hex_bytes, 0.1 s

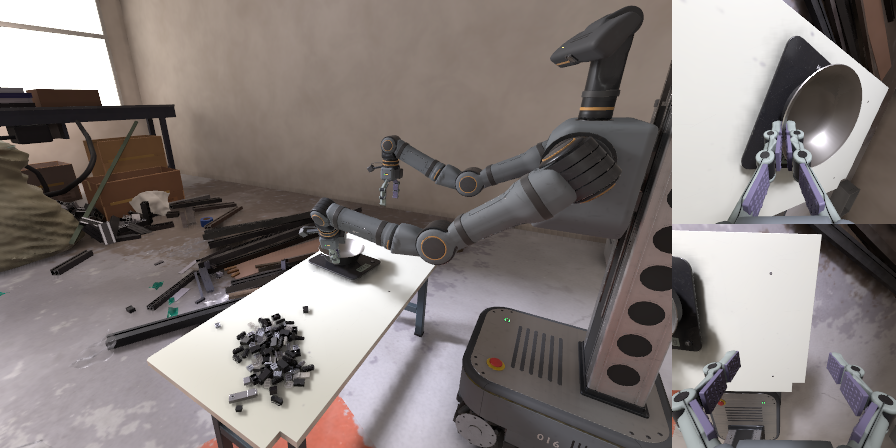R 210 384 1263, 0 100 0, 56 0 83, 106. L -11 490 977, 12 87 48, 20 -49 85, 3. Camera 553, -1 35 94, 100 2 0

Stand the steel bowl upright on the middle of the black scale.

800800800800800800001800800800800800800FF0
